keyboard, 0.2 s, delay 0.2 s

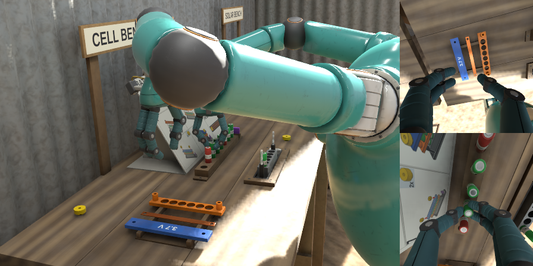R 17 404 1122, 1 100 0, 100 -1 -10, 7, tips 0 -12 145, 12 11 147, -12 13 146. L -83 281 770, 0 100 1, 60 0 80, 39, tips 0 29 146, 12 -27 146, -12 -27 146. Base. Camera 1322, -1 31 95, 100 4 0

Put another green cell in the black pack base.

R> d16 r19 s6 x7 L> x1
